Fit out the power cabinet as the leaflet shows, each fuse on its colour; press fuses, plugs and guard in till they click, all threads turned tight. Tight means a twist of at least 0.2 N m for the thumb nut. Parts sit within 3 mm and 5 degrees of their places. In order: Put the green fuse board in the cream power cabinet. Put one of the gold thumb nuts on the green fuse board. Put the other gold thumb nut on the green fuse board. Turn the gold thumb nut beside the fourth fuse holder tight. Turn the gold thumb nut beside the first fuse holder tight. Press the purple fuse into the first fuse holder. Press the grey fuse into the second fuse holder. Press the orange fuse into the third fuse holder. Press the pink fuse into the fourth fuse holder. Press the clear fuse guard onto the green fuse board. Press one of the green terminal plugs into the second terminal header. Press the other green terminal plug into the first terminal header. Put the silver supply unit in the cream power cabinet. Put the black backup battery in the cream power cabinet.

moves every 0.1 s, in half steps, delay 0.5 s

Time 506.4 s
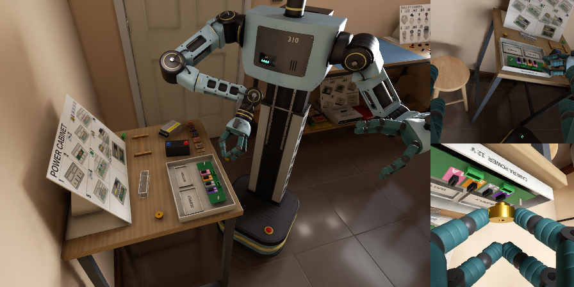C539 R513654425460567438584500446019t519482630i519517631m481505630r481494630e464598480 L598605375409542498482466592112t519566631i519434631m481434631r481566631e656626437

B518536420
B519536418
B519536418
B518535421
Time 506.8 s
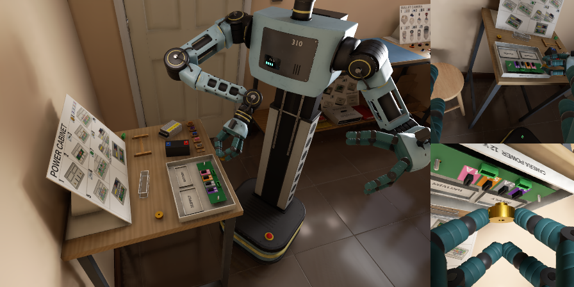C539 R507654425450567446574501433019t519482630i519517631m481505630r481494630e468598488 L583605361410542513498465594112t519566631i519434631m481434631r481566631e650626414

B517534425
B515531431
B513527439
B511523449
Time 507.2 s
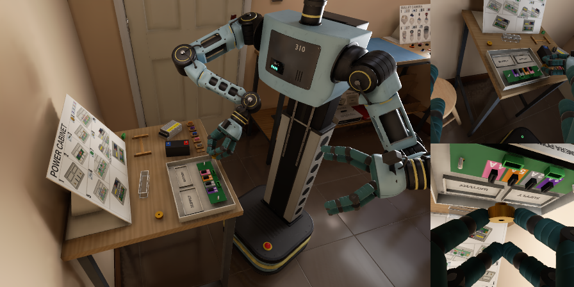C539 R499654428439567459556501417019t519482630i519517631m481505630r481494630e476598498 L559605348416542533519465592112t519566631i519434631m481434631r481566631e636626384

B509518461
B506512473
B503506486
hold
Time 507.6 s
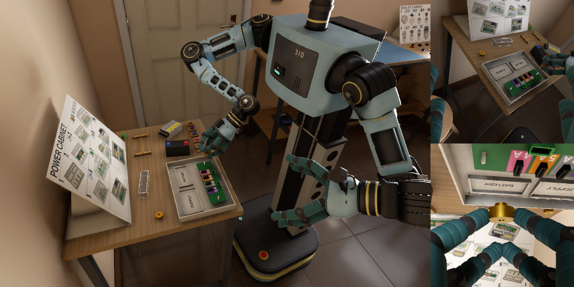C539 R493655432432567472539501408019t519482630i519517631m481505630r481494630e484598505 L535605342424542550537465586112t519566631i519434631m481434631r481566631e618626362

hold
hold
hold
hold
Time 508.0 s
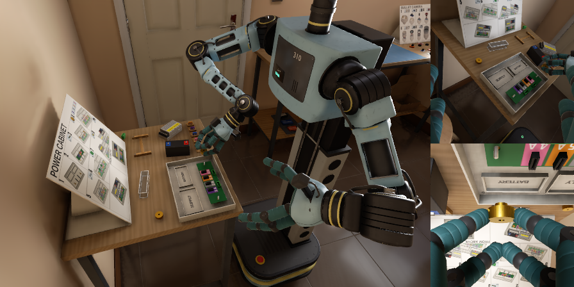C539 R490655434429567478531501405019t519482630i519517631m481505630r481494630e488598508 L525605341428542556544465583112t519566631i519434631m481434631r481566631e609626353

hold
hold
R501502504
R502514506
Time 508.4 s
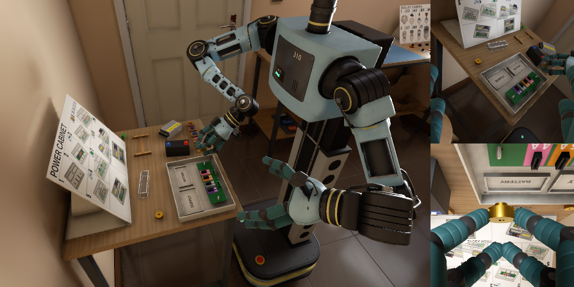C539 R490654434429567477531501405019t519482630i519517631m481505630r481494630e488598507 L525605341428542556544465583112t519566631i519434631m481434631r481566631e609626353

R503530510
R503546511498500501500
R501552510
R502544508
R501532504
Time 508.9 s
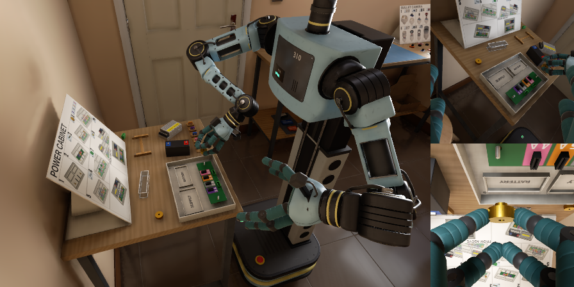C539 R490655434429567477531501405019t519482630i519517631m481505630r481494630e488599507 L525605341428542556544465583112t519566631i519434631m481434631r481566631e609626353

R503518503
hold
hold
hold
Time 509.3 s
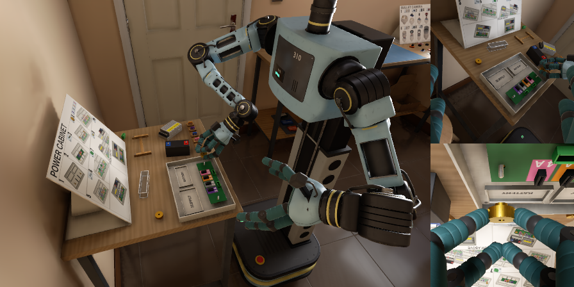C539 R490662435429567477531500405019t519482630i519517631m481505630r481494630e489602508 L525605341428542556544465583112t519566631i519434631m481434631r481566631e609626353

hold
R500500500
R500504500
R500508500
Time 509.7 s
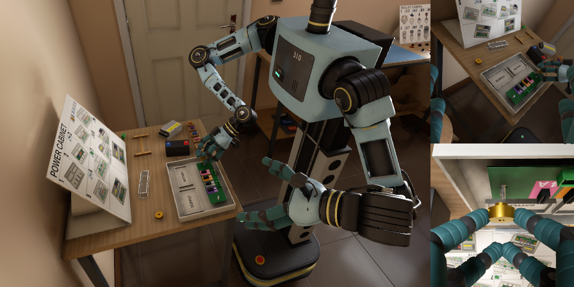C539 R491666435429567477531500405019t519482630i519517631m481505630r481494630e490604508 L525605341428542556544465583112t519566631i519434631m481434631r481566631e609626353

R502510501
R501512502
R501512502
R501512502
R502512501
hold
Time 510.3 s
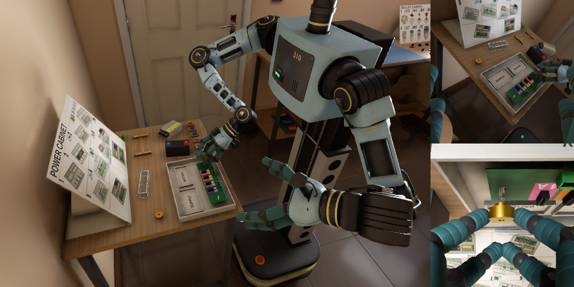C539 R490667435429567477531500405019t519482630i519517631m481505630r481494630e490604508 L525605341428542556544465583112t519566631i519434631m481434631r481566631e609626353

R501504502
hold
hold
L499498502
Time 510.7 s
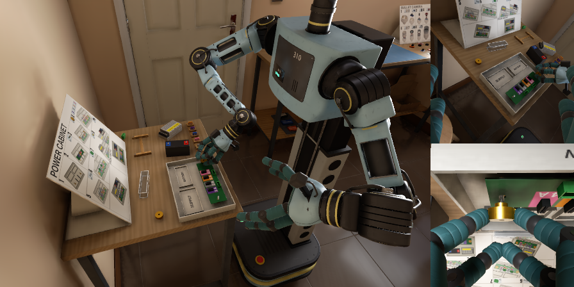C539 R490669435429567477531500405019t519482630i519517631m481505630r481494630e491605507 L525605341428542556544465583112t519566631i519434631m481434631r481566631e609626353

L494496506505500503500
L483492513516502504500
L470488524529504506500
L454482533542506508500e477508501
L439474541555506508500e471510502
L429466547569508508500e465512502
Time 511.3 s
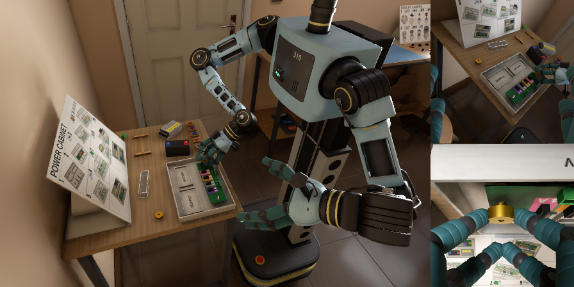C539 R491670435429567477531500405019t519482630i519517631m481505630r481494630e491605507 L525605341428542556544465583112t519566631i519434631m481434631r481566631e609626353

L417458550583510504500e454516506
L405454552597512498500e445518506
L394454551608516490500e438516508
L384458550619520478500e433516512
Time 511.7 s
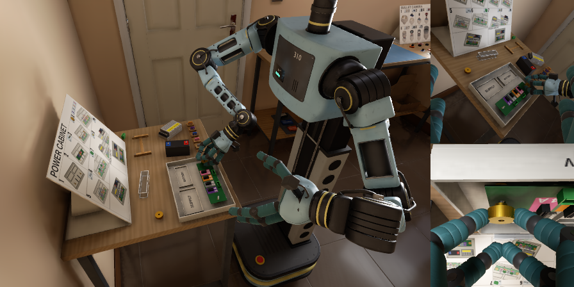C539 R491670435429567477531500405019t519482630i519517631m481505630r481494630e491605507 L519603345429528564548453574112t519566631i519434631m481434631r481566631e605627353

L368470548626524468500e427512514
L354488551630528452500e423510515
L338516560631532437500e419504516
L328550573631534421500e417500517
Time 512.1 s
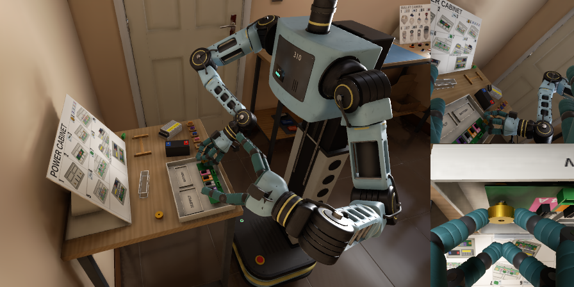C539 R491670435429567477531500405019t519482630i519517631m481505630r481494630e491605507 L504595353433492574552424539112t519566631i519434631m481434631r481566631e596630353

L319588593626536405500e417494517
L319630614619534391500e415488517
L327668638612530374500e413484522
L350680654603520364500e414480528
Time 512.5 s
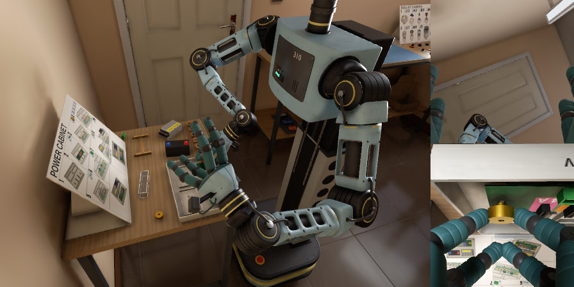C539 R491670435429567477531500405019t519482630i519517631m481505630r481494630e491605507 L481589361438452563535412468112t519566631i519434631m481434631r481566631e582631355

L383656653588506369500
L422612636566492382500
L455574614547484394500
L485552594530480401500e435462513
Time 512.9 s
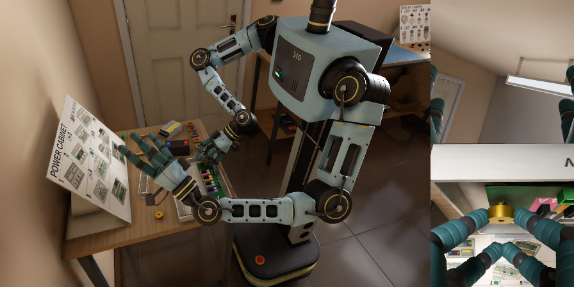C539 R491670435429567477531500405019t519482630i519517631m481505630r481494630e491605507 L449604376422451540482456412112t519566631i519434631m481434631r481566631e567630359

L510552581518482401500e429446501
L535568567510482395500e422426490
L560592540507476387500e416406486
L577600500509462384500e417390481
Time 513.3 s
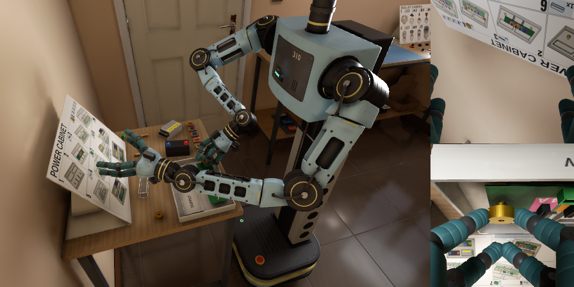C539 R491670435429567477531500405019t519482630i519517631m481505630r481494630e491605507 L429631400404498529471525407112t519566631i519434631m481434631r481566631e554627366

L580590453507444393500e428382482
L574566413503428407500e440384487
L564536388498418423500e452392494
L556510376494414439500e461402497
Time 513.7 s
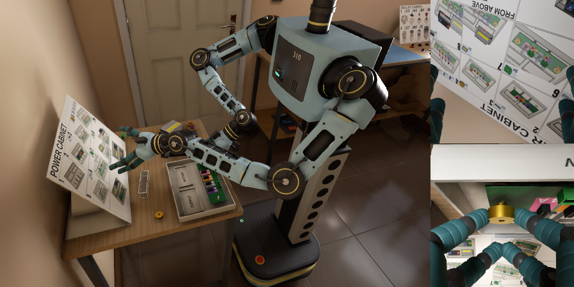C539 R491670435429567477531500405019t519482630i519517631m481505630r481494630e491605507 L430642413416549521504545411112t519566631i519434631m481434631r481566631e543617365

L548488377490416453500e471414500
L541474387489422464500e480424502
L533466402490432474500e484436503
L526464421490442482500e490448503
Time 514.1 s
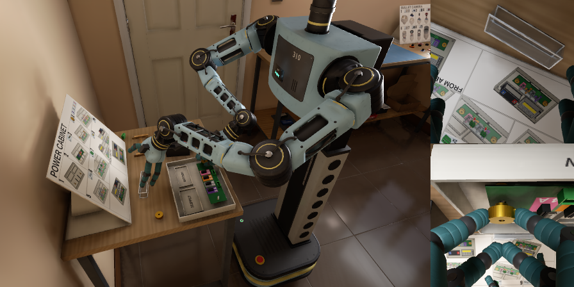C539 R491670435429567477531500405019t519482630i519517631m481505630r481494630e491605507 L444659405454589503556532424112t519566631i519434631m481434631r481566631e532598362

L520468442492456488500e493462504
L512478463493472492500e496476507
L507488483497486497500
hold
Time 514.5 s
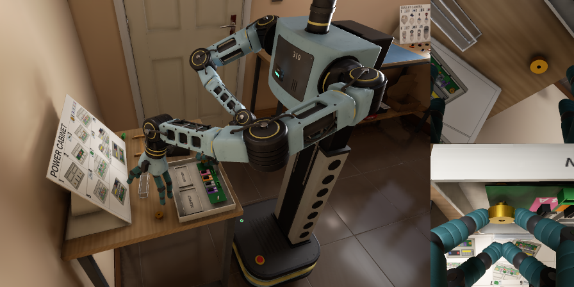C539 R491670435429567477531500405019t519482630i519517631m481505630r481494630e491605507 L453657385484597483591508459112t519566631i519434631m481434631r481566631e529584360

hold
L500498500
hold
Lt500497500i500504500m500504500r500496500
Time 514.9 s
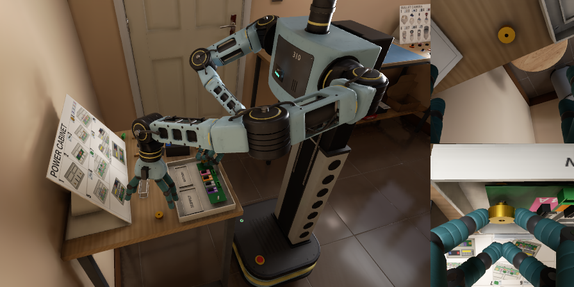C539 R491670435429567477531500405019t519482630i519517631m481505630r481494630e491605507 L457653374496597476599500484112t519566631i519434631m481434631r481566631e528579360

L501508502t500488500i500512500m500512500r500488500
L502518501t500488500i500512500m500512500r500488500
L502526501t500489500i500511500m500511500r500489500
L502532501t500489500i500511500m500511500r500489500
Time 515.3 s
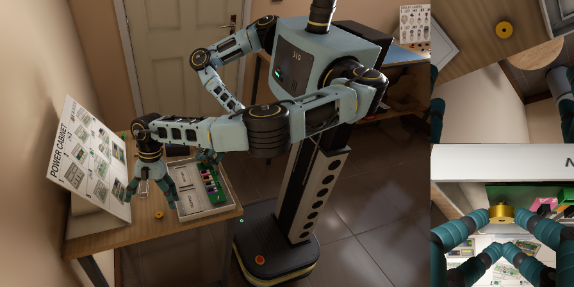C539 R491670435429567477531500405019t519482630i519517631m481505630r481494630e491605507 L457652374496597476599500484112t519566631i519434631m481434631r481566631e528579360

L502538501t500489500i500511500m500511500r500489500
L502546501500500500500t500489500i500511500m500511500r500489500
L502548501t500489500i500511500m500511500r500489500
L501546502t500489500i500511500m500511500r500489500
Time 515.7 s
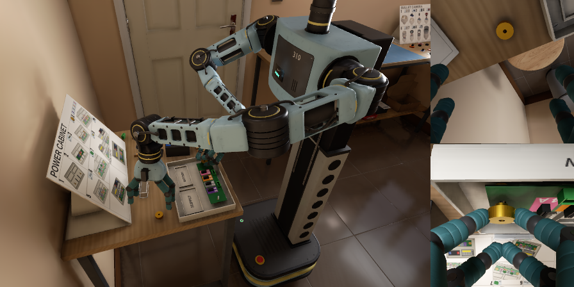C539 R491670435429567477531500405019t519482630i519517631m481505630r481494630e491605507 L457656374496597476599500484088t519552631i519448631m481448631r481552631e528580361

L501542502500500500500t500488500i500511500m500511500r500489500
L502538501t500495500i500512500m500512500r500489500
L502532501t500494500i500505500m500505500r500495500
L502524501i500505499m500505499r500495499
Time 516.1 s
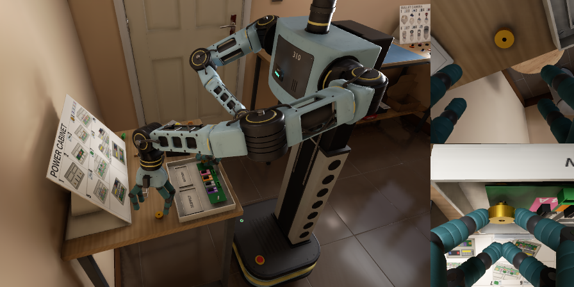C539 R491670435429567477531500405019t519482630i519517631m481505630r481494630e491605507 L457663374496597476599500484061t519537631i519461632m481461632r481539632e528584363

L502520501t500492499i500509498m500509498r500490498
L502514499t500499500i500503500m500503500r500497500
L502510501t500501500
hold
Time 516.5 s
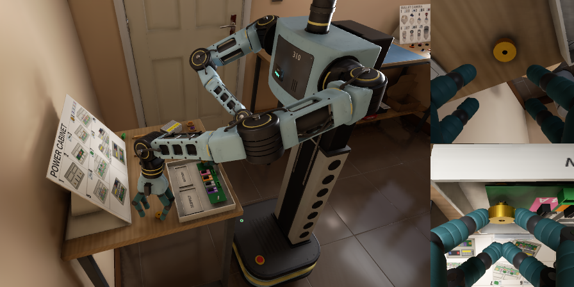C539 R491670435429567477531500405019t519482630i519517631m481505630r481494630e491605507 L457669374497597476599500484042t519529632i519471632m481471632r481529632e527589366

hold
Li500499500m500499500r500501500
hold
hold
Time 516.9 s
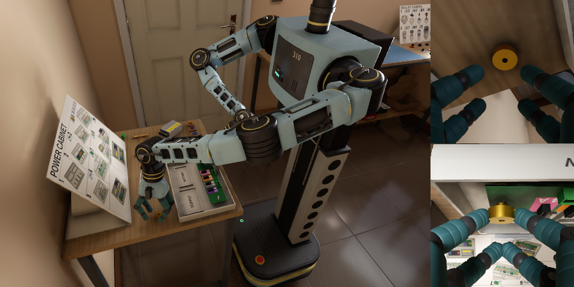C539 R491670435429567477531500405019t519482630i519517631m481505630r481494630e491605507 L457673374497597476599500484034t519525631i519475631m481475631r481525631e527590367

hold
hold
L502498501
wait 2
L506502500
L508504500
L506512500
L504516501
L502520501
L502520501
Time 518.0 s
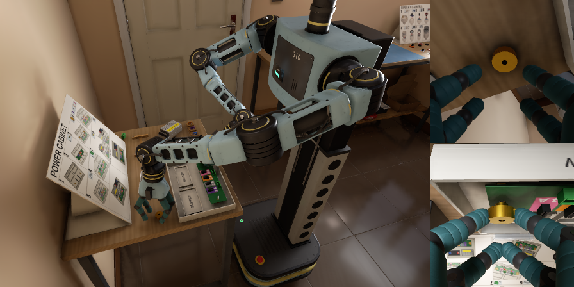C539 R491670435429567477531500405019t519482630i519517631m481505630r481494630e491605507 L457673374496597476599500484036t519526631i519474631m481474631r481526631e527590367

L502514501
hold
hold
hold
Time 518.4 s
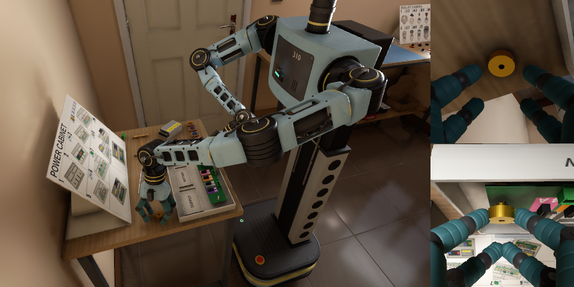C539 R491670435429567477531500405019t519482630i519517631m481505630r481494630e491605507 L458675374496597476599500484036t519526631i519474631m481474631r481526631e527592367

Lt500494500i500506500m500506500r500494500
Rt500509497i500482492
Lt500494500
Lt500494500i500506500m500506500r500494500
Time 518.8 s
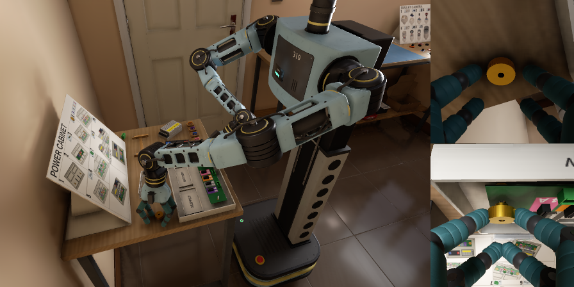C539 R491670435429567477531500405019t519482630i519517631m481505630r481494630e491605507 L458677374496597476599500484036t519526631i519474631m481474631r481526631e527593368

Lt500494500i500506500m500506500r500494500
Lt500499500i500501500m500506500r500494500
Lm500506500r500494500
Lm500506500r500494500
Lm500506500r500494500
